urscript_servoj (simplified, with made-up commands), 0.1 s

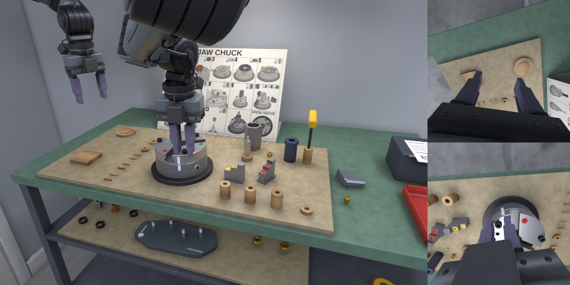R joints -21 -9 -40 92 66 -68 145, 208 -25 99, 0 0 -100, -14 99 0, 21. L joints 18 56 -50 101 -68 -37 -1, 331 330 160, 0 0 -100, 91 -40 0, 62. Torso joints 786. Base. Camera -302 -285 382, 85 31 -43, 33 -94 -2
right: servoj([-0.3736, -0.1507, -0.7038, 1.6008, 1.1469, -1.1826, 2.5226])
right: rq_move(198)
left: servoj([0.3131, 0.9750, -0.8756, 1.7549, -1.1814, -0.6436, -0.0089])
left: rq_move(87)
set_torso([0.786])
set_base([0.000, 0.000, 0.0000])

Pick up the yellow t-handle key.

right: servoj([-0.3632, -0.1414, -0.7237, 1.6117, 1.1842, -1.1994, 2.5003])
